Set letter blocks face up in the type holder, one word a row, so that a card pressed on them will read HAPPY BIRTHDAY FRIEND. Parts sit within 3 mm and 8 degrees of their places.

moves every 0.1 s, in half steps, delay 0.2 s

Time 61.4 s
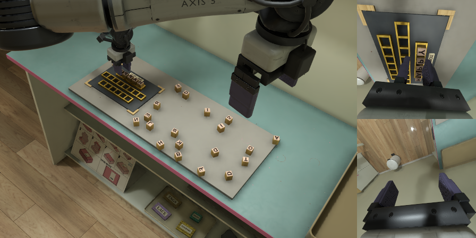C547 R537600359500600500574500567094e456567360 L462753541500600500578500562031e517655573

L569502383500572500500
L569500383500572500500
L569500381500572500500e557528425
L569500381500572500500e558526419
L570500381500572500500e557520415
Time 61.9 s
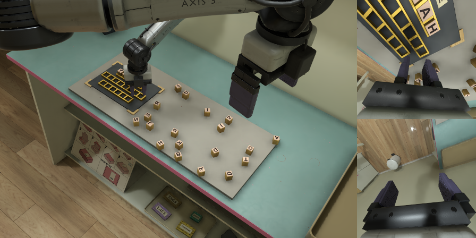C547 R537600359500600500574500567094e456567360 L481753507500600500600500496031e531663556

L571500383500570500500
L569500383500572500500
L569500383500572500500
L569500381500572500500
L569500383500570500500
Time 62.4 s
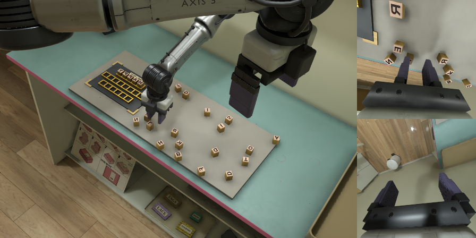C547 R537600359500600500574500567094e456567360 L500753476500600500577500436031e545667533

L562500395500562500500e540490405
L554500412500552500500
L538502439500538500500
L522504463500524500500
L509508485
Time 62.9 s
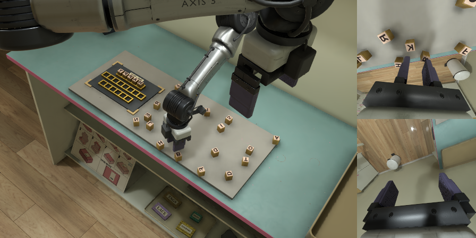C547 R537600359500600500574500567094e456567360 L513754453500600500539500408031e554665511

L502510493500502500500
hold
hold
L500500502
hold
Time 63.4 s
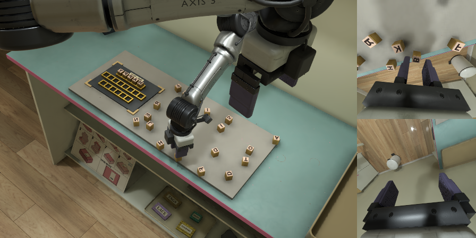C547 R537600359500600500574500567094e456567360 L514755451500600500536500407031e553665508

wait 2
L500508500500502500500
L500516500500504500500
L500526500
L500530500
L500526500
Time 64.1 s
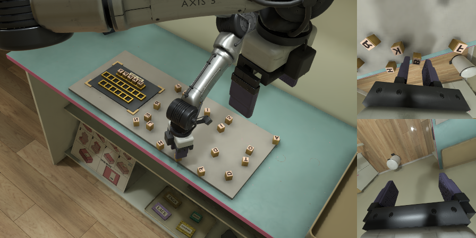C547 R537600359500600500574500567094e456567360 L514759452500600500535500406031e552666508

L500516500
L500506500
hold
L500500500500500500469
hold
hold
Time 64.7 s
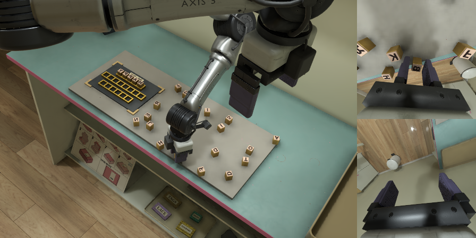C547 R537600359500600500574500567094e456567360 L514762451500600500535500406031e551668507

hold
hold
hold
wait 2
L500488500
L500472500
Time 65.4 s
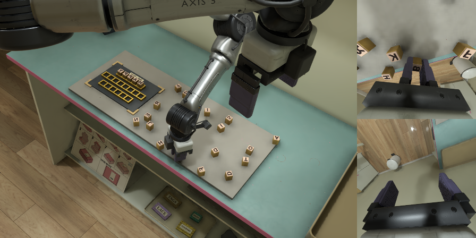C547 R537600359500600500574500567094e456567360 L514762452500600500535500406019e551668507

L499452502500498500500
L496442509500490500500
L489452521500476500500
L481474538500462500500
L469492556500446500500
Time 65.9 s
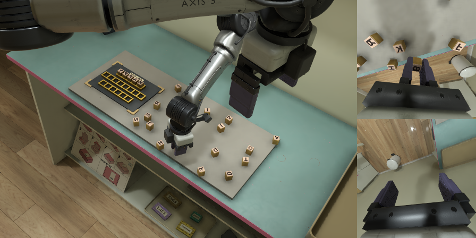C547 R537600359500600500574500567094e456567360 L513751454500600500542500409019e554664512

L461498572500432500500
L455500584500426500500
L453502591500426500500e469502578
L452502593500426500500
L452500593500426500500
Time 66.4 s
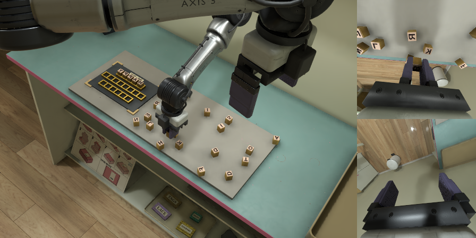C547 R537600359500600500574500567094e456567360 L504749470500600500582500443019e547666530

L452500593500426500500
L452500593500426500500
L450500593500424500500
L452500593500424500500
L453500589500426500500
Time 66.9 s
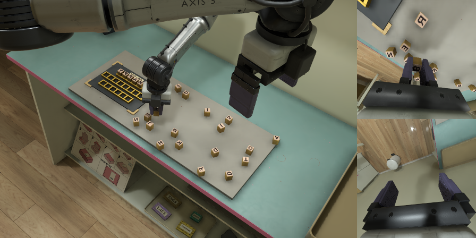C547 R537600359500600500574500567094e456567360 L491750495500600500600500508019e537663551

L457500583500426500500e464474555
L463500572500432500500e470476545
L471502557500442500500
L481508538500460500500
L487514522500476500500
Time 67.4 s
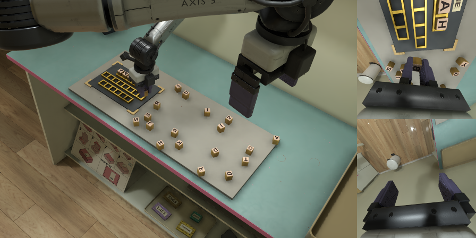C547 R537600359500600500574500567094e456567360 L480750517500600500574500567019e527657566

L494526510500488500500
L497532503
L500528500
L500520500
L500510500
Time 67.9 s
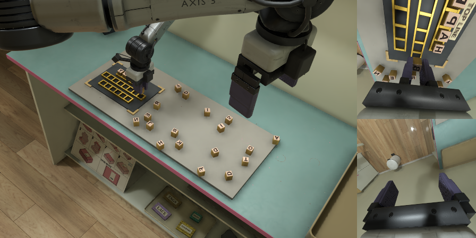C547 R536600359500600500574500567094e456567360 L478756521500600500562500579019e523659566

hold
hold
hold
L500506500
L502512500
L500516498
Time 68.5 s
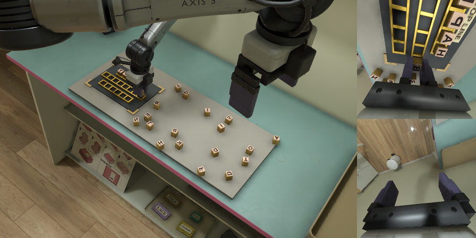C547 R537600359500600500574500567094e456567360 L478758521500600500562500578019e523660566

L500516500
L500510500
hold
hold
L500502500500500500512
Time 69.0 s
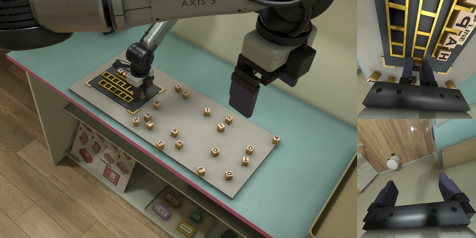C547 R537600359500600500574500567094e456567360 L478761521500600500562500579019e522661565

hold
hold
hold
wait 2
L500492500
L500480500
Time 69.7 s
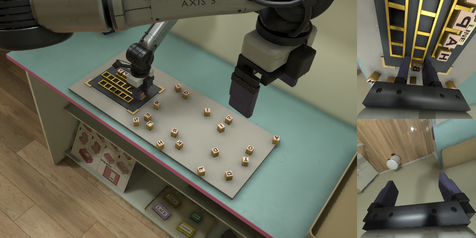C547 R537600359500600500574500567094e456567360 L478761521500600500562500579031e521661565

L506468499500498500500
L517464496500494500500
L537470491500490500500
L560486483500484500500e540478494
L586498474500476500500e546478488
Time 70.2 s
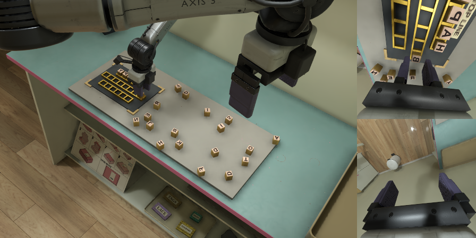C547 R536600359500600500574500567094e456567360 L482754520500600500559500581031e525657567

L608500470500468500500e548474486
L618500470500460500500e548470486
L620500467500456500500
L619500465500456500500
L620500467500458500500
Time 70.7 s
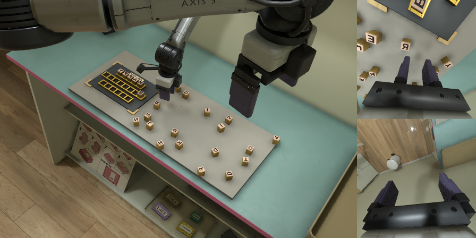C547 R537600359500600500574500567094e456567360 L512753511500600500527500596031e538650563

L610500470500464500500
L596500473500472500500
L571500480500480498500
L546502488500486498500
L525508494
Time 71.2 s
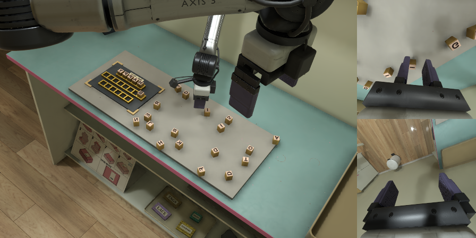C547 R537600359500600500574500567094e456567360 L536753505500600500501500600031e544647559

L510510498500498500500
L500510500
hold
hold
hold
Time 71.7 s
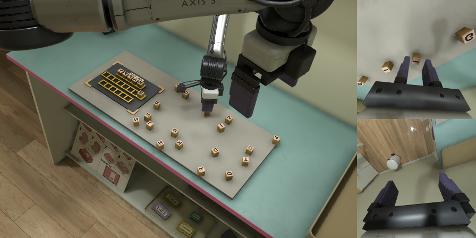C547 R537600359500600500574500567094e456567360 L539755504500600500498500600031e544648558

L500508500500502500500
L500516500500506500500
L500524500
L500528500
L500526500
L500516500
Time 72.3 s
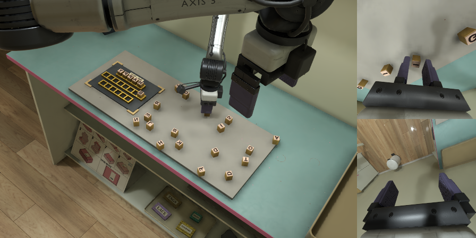C547 R537600359500600500574500567094e456567360 L539759504500600500501500600031e543651557

L502506500
L500502500
hold
L500500500500500500469
hold
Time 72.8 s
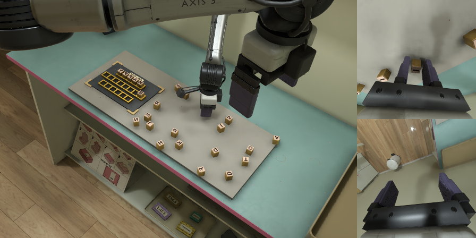C547 R537600359500600500574500567094e456567360 L539762504500600500501500600031e542653556

hold
hold
hold
hold
hold
hold
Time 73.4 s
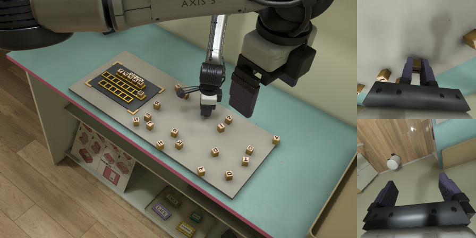C547 R537600359500600500574500567094e456567360 L539762504500600500501500600019e542653556

L500488500
L500472500
L497452503e519462512
L487442505500502500500
L470454512500508500500
L445474518500514500500
